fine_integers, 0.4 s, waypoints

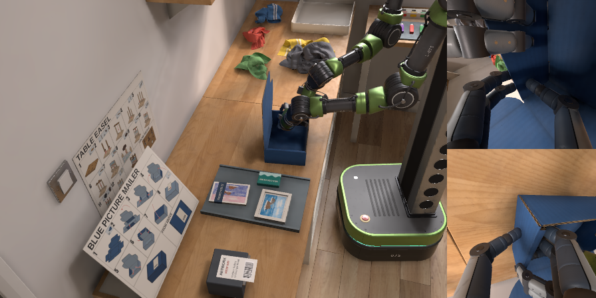R 481 10 44, 33 27 -90, -8 96 26, 4, tips 0 -7 141, 12 15 146, -12 12 146. L 549 12 68, 13 -88 -46, 41 47 -78, 17, tips 0 16 143, 12 -21 147, -12 -15 146. Base. Camera 619 1395 1221, 10 -71 -70, -99 -5 -10
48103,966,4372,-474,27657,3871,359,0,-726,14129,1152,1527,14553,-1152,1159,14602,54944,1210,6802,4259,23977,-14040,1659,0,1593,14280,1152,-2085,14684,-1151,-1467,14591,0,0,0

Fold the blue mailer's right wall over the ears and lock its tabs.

48092,974,4363,-468,27650,3906,0,0,-287,13989,1152,924,14353,-1151,154,14152,54963,1233,8325,4268,23940,-14123,0,0,912,14165,1152,-794,14253,-1151,-477,14249,9,-8,0
